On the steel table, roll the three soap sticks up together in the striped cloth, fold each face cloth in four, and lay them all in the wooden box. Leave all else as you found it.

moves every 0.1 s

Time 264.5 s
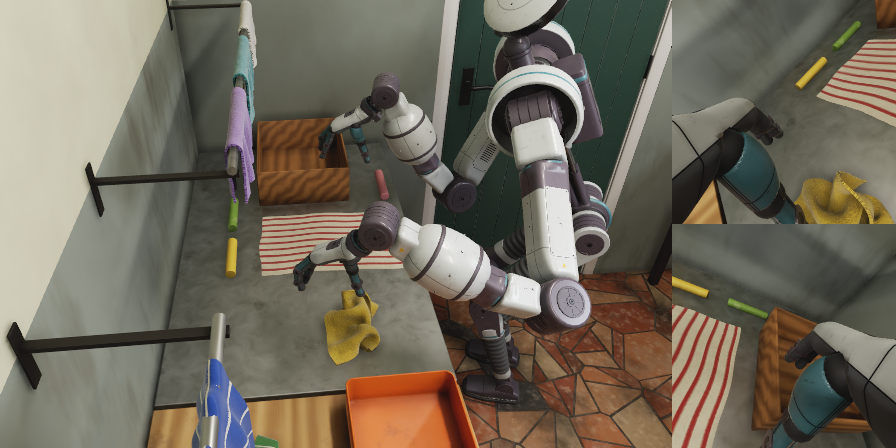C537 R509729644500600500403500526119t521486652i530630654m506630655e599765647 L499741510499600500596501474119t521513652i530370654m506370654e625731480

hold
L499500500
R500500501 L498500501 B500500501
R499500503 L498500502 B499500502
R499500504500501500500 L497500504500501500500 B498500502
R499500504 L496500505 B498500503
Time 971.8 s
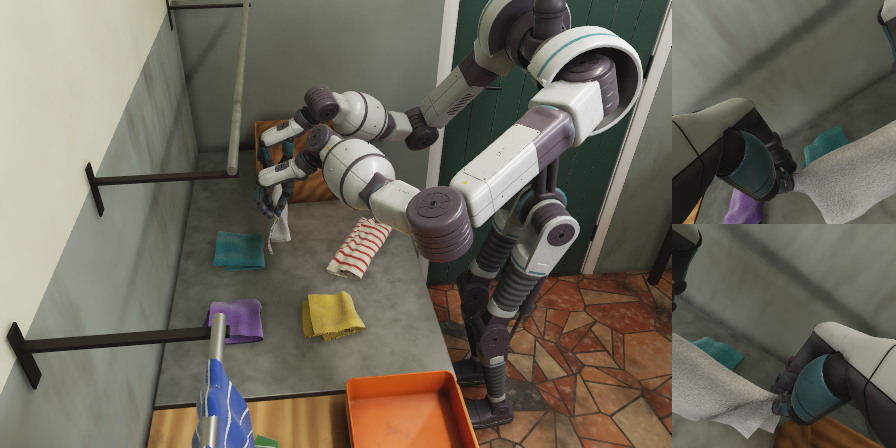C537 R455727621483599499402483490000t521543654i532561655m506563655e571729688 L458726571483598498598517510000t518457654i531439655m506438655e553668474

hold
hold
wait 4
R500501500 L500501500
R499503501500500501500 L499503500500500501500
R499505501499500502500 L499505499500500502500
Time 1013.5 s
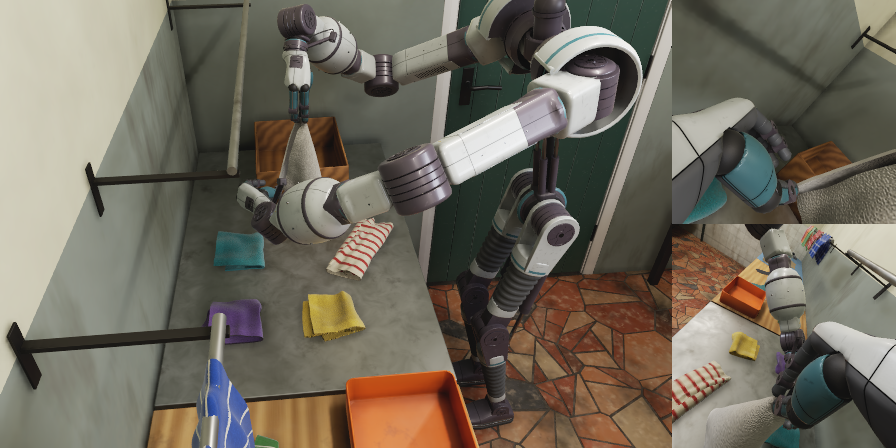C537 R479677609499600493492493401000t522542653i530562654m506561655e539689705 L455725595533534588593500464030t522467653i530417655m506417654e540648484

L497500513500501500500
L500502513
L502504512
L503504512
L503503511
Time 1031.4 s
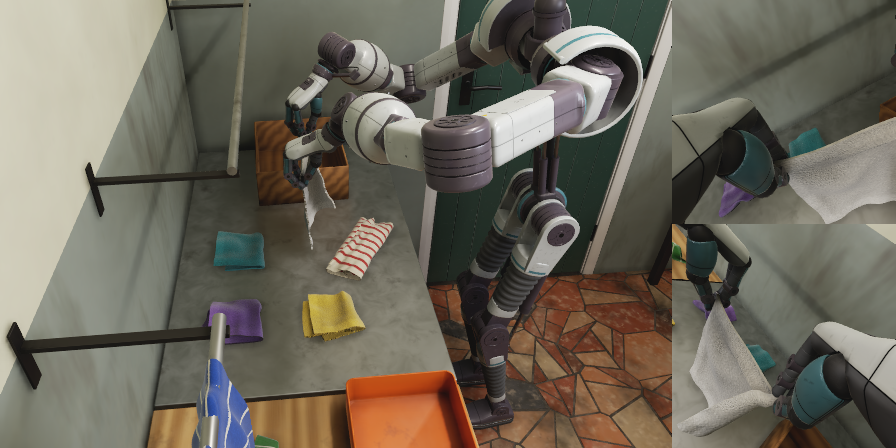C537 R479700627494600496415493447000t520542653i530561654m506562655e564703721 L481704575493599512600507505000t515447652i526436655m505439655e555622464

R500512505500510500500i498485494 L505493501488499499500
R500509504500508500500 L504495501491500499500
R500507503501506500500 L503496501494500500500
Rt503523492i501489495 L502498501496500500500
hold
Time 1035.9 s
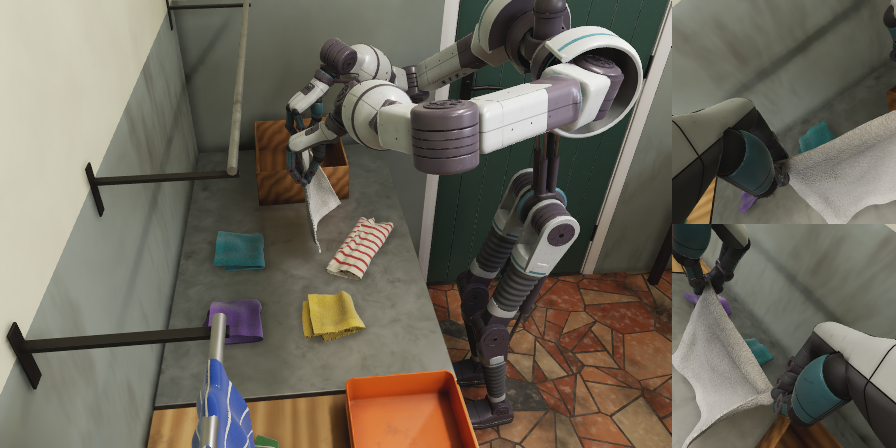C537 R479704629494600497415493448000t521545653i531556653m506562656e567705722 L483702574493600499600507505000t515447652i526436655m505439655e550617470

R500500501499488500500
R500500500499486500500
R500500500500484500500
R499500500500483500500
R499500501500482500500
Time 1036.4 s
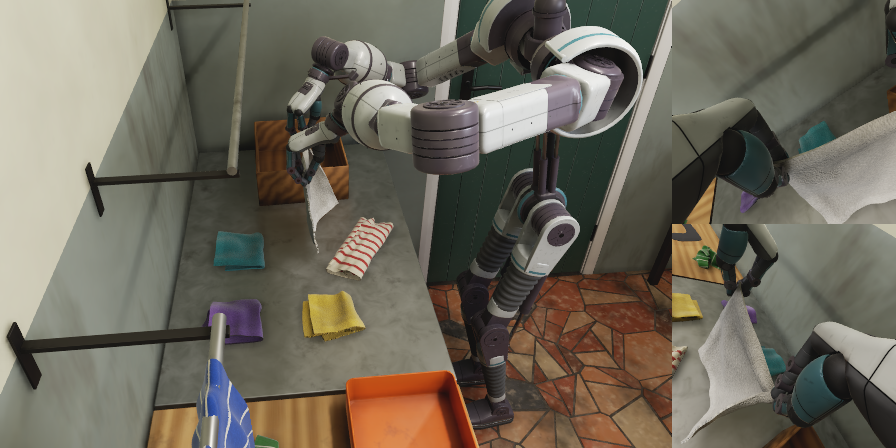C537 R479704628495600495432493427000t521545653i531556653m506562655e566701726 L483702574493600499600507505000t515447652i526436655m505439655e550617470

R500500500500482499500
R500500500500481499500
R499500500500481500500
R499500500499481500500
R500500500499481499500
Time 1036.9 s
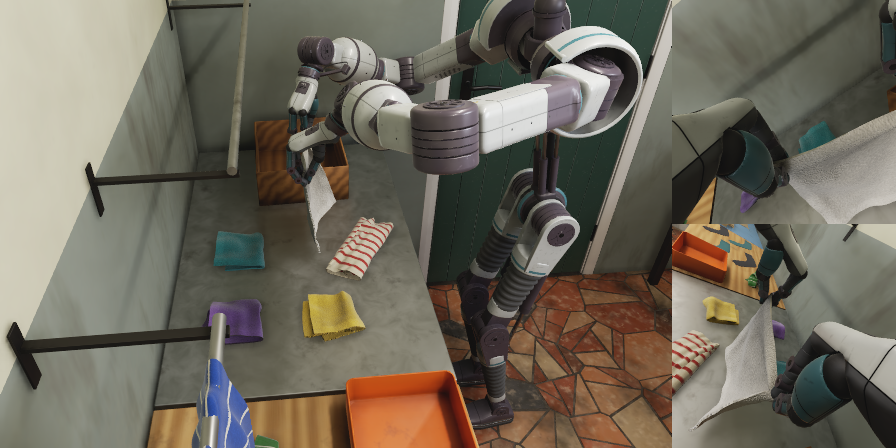C537 R478704628497600493461493408000t522545653i531557653m506562655e563698726 L482702574493600499600507505000t515447652i526436655m505439655e550617470

R500500500500482499500
R500500500500483500500
R500500500500485500500
R500500500501486499500
R499499500501487499500
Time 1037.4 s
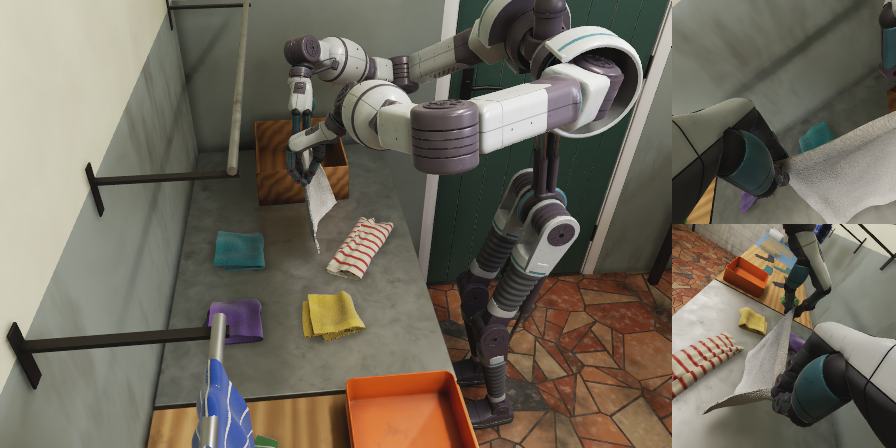C537 R479704628499600493490493401000t522546653i531557653m506562655e558696723 L483702574493600499600507505000t515447652i526436655m505439655e550617470

R499500500500489500500
R500501500500492500500
R500500500500494500500
hold
hold
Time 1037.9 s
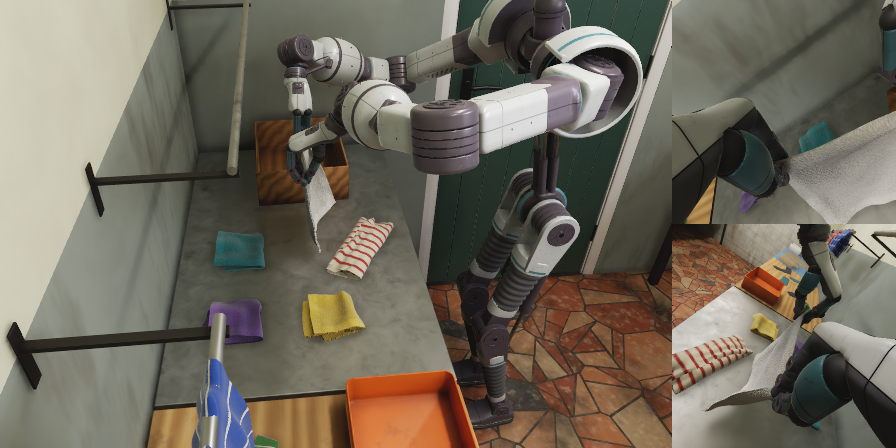C537 R478704628500600493501493400000t523546653i531558653m506562655e555695720 L482702574493600499600507505000t515447652i526436655m505439655e550617470

hold
hold
hold
hold
hold
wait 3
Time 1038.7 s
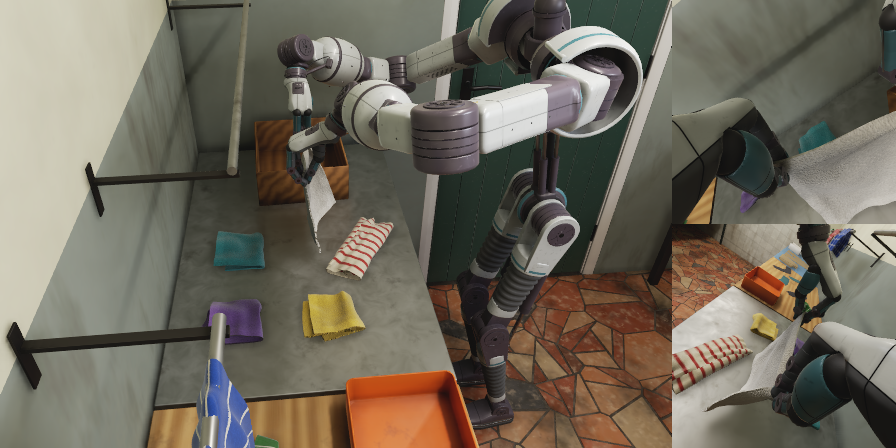C537 R478704628500600493501493400000t523546653i531558653m506562655e555695720 L482702574493600499600507505000t515447652i526436655m505439655e550617470

hold
hold
hold
R502504499503500500500 L502504499500500499500
R503508499505500500500 L505509499500499498500
R504513498507499500500 L506514499501499497500e498505501
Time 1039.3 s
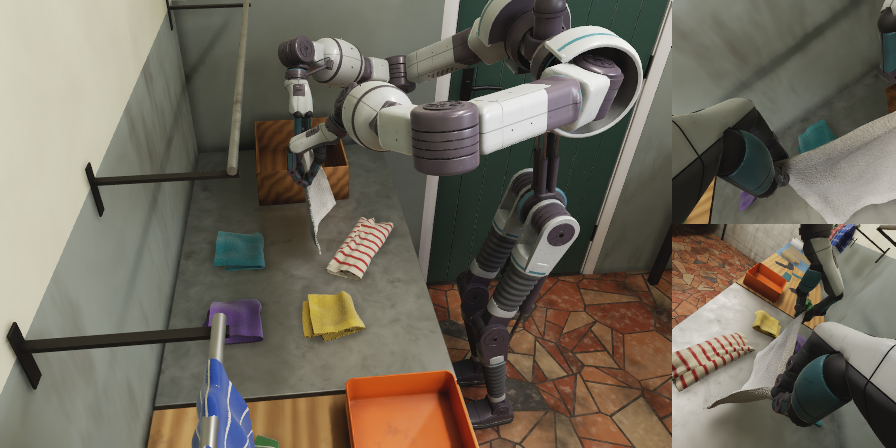C537 R479706628500600496501496400000t523546653i531558653m506561655e554695720 L484704574494600499600506506000t515447652i526436655m505439655e550618470

R504515498509499500500 L506516500501499497500e498505502
R503516497509500500500 L504518500500499496500
R501515498509500500500 L502517500500500496500
R499518498508500500500 L499518499500500497500
R495517498506500500500 L495518499500500497500
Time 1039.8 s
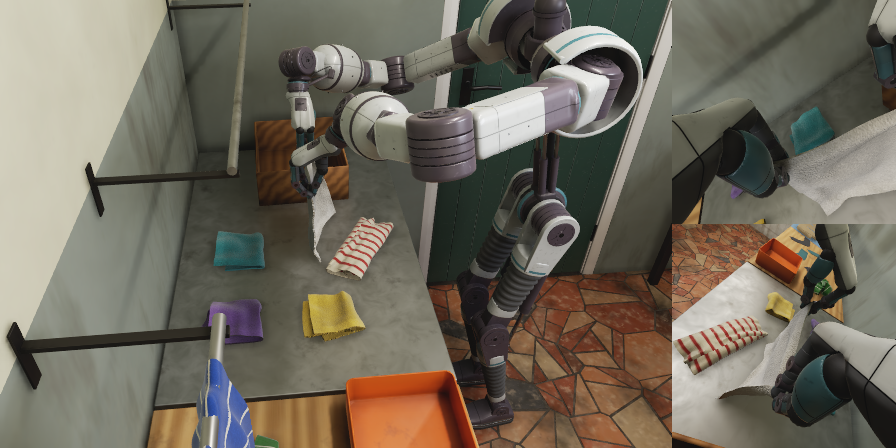C537 R480714628500599512501512401000t523546653i531558653m506561655e552694718 L485713574500600500600500507000t515447652i526436655m505439655e548622471

R490516498506500500500 L489516499500500497500
R485517498506500500500 L485517498500500497500e494505506
R482517497505500501500 L482517497500500498500e494505507
R481517497505500501500 L480516497501500498500e494507507
R481515497505500501500 L481515498501500498500e494507507
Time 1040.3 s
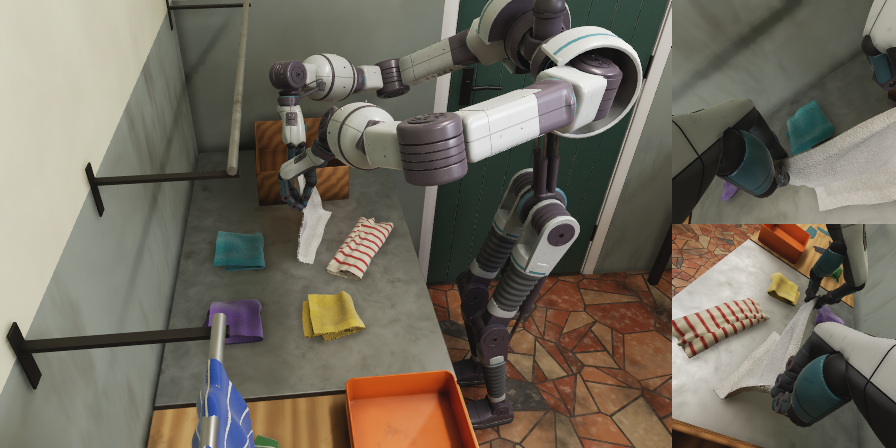C537 R472723627500598521501521402000t523546653i531558653m506561655e547694712 L478722573506600500600494507000t516447652i526436655m505439655e545626474

R482515498505500500500 L482515498500500498500
R483515498504500500500 L482514497500500498500
R482514498504500501500 L481514497500500498500
R482515498505500501500 L481515497500500498500
R482515497505500501500 L481514498501500498500
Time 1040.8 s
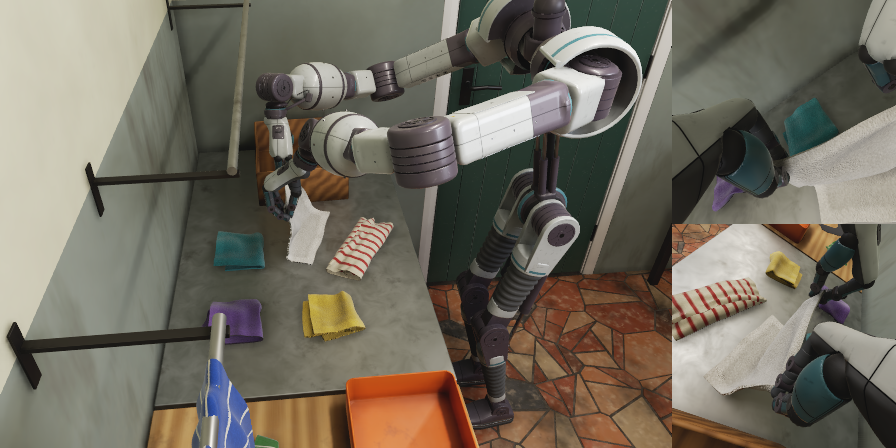C537 R463731626500596529501529404000t523546653i531558653m506561655e541694704 L468730572510599500599490506000t516447652i526436655m505439655e542630479

R482513498504500501500 L481513497501500498500e494505509
R482512497503500500500 L482513497500500498500e494504511
R483512498502500500500 L482511498e494505510
R483512499 L483511498500500499500e495507509
R484513499 L483513498500500498500e494508509
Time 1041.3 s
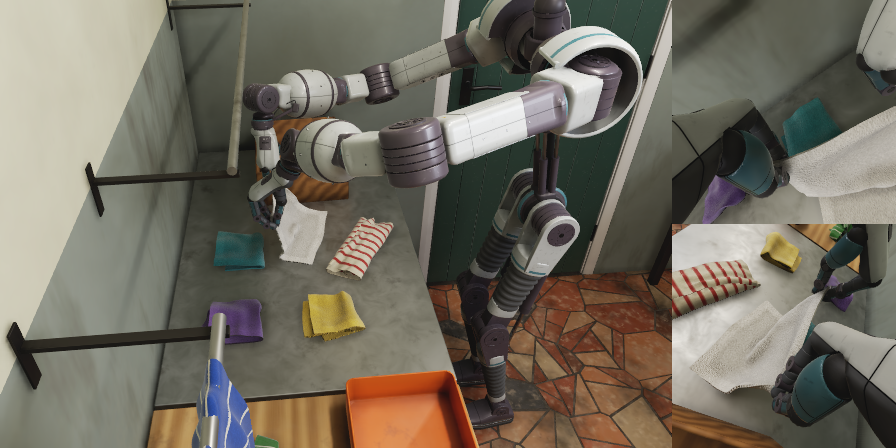C537 R453738625501594534501534406000t523545653i531558653m506561655e537692696 L459737572514599501599486506000t516447652i526436655m505439655e538634484

R483511499 L482511497e494507509
R483511498 L483511497500500499500e495507510
R483511498501500501500 L483511498500500499500e495508510
R483508499 L483509498e496507510
R487510499 L486510498500500499500e496507508
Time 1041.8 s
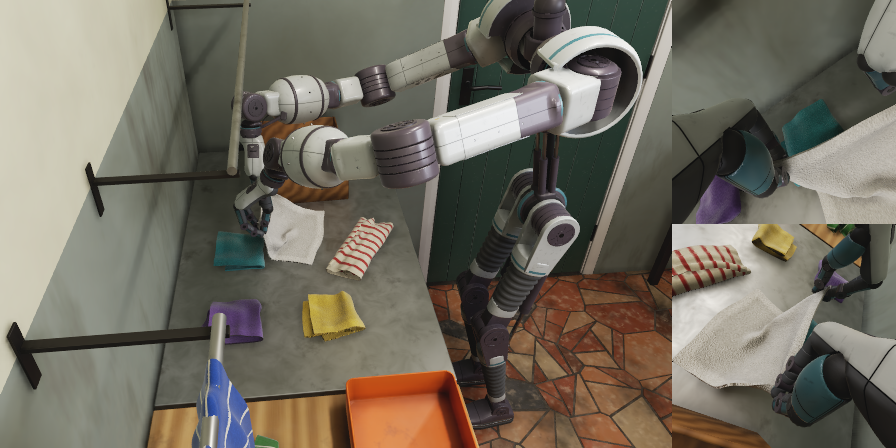C537 R444744624500594534501534406000t523545653i531558653m506561655e533691689 L449743571517599501598483506000t516447652i526436655m505439655e535638490

R489508500 L489507498e497505506
R492505499 L492504498e498503504
R496502500 L496502499
hold
hold
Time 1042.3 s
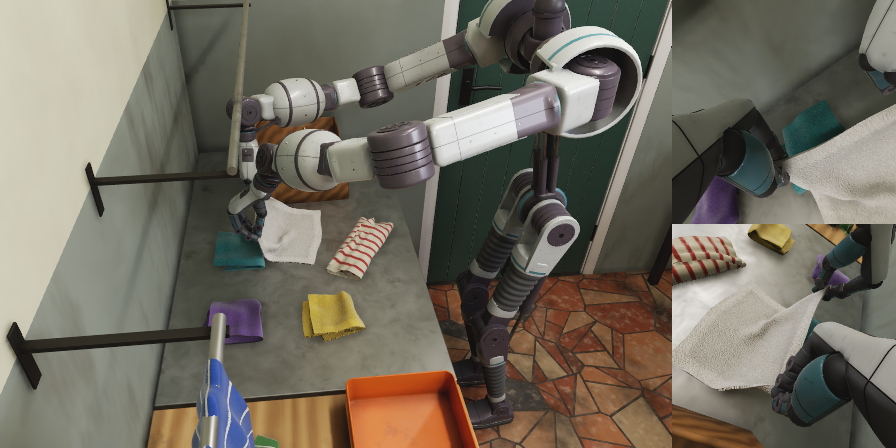C537 R441746624500594534501534406000t523545653i531557653m506561655e531690686 L446745570517598501598483506000t516447652i526436655m505439655e534639492

hold
hold
hold
hold
hold
hold
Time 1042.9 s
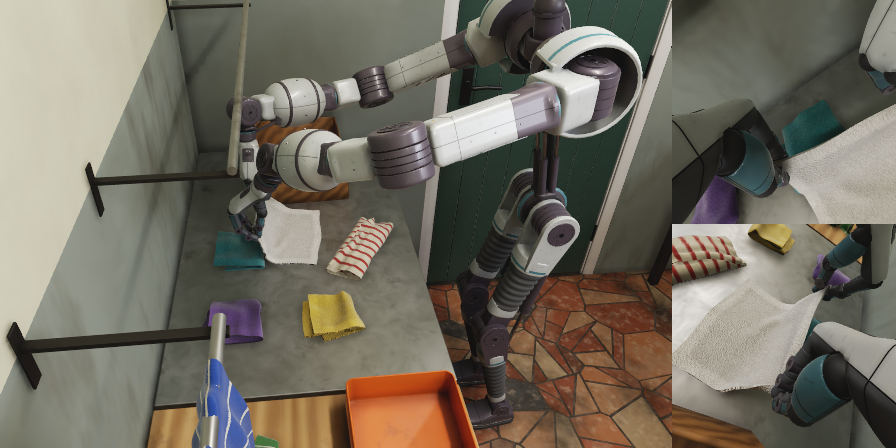C537 R441746624500594534501534406000t523545653i531557653m506561655e531690686 L446745570517599501598483506000t516447652i526436655m505439655e534639492

R503501501 L502501500500500502500
R506503501 L504503500500500504500
R511505502 L506505501500501506500
R514506502 L508505501500502507500
R515506503 L510505501499502508500
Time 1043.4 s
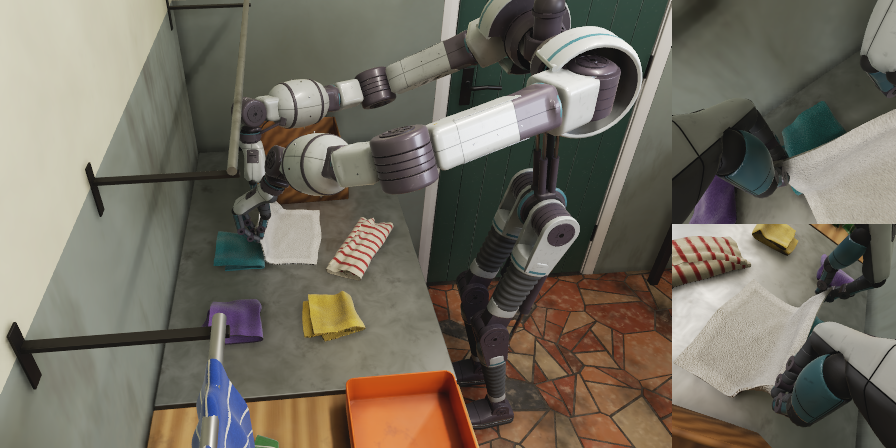C537 R445748625500594534501534406000t523545653i531557653m506561655e534693689 L448747571509600501599491505000t516447652i526436655m505439655e536641489

R516504503 L511504502499501509500
R516503503 L512503502500501509500e507504490
R517502502 L513501501500502508500
R517501502 L514500501500502508500
R519502502 L517501501500501508500
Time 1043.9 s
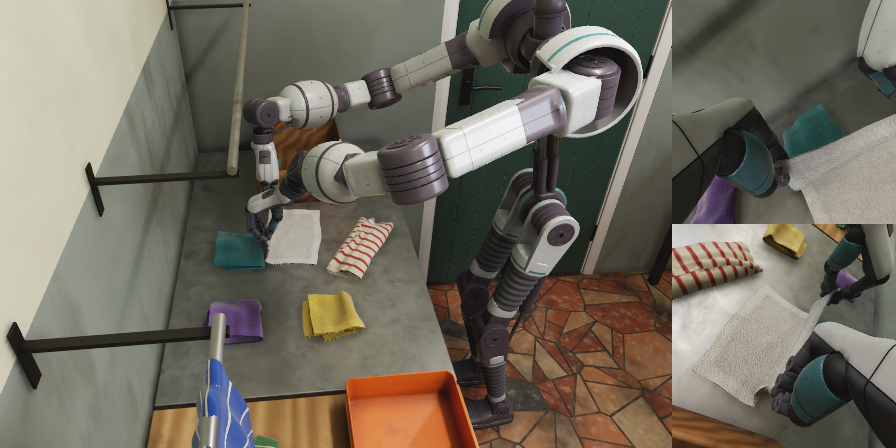C537 R454749626499594534501534406000t523545653i531557653m506561655e539696696 L454747572493600500600507502000t516448652i526436655m505439655e540643484

R519501502 L518502501499501508500
R519500502 L517500501500502508500
R518501503 L517500501500502508500e509508489
R518502502 L517502502500501507500e508509491
R518504502 L516503501500501507500e507511492
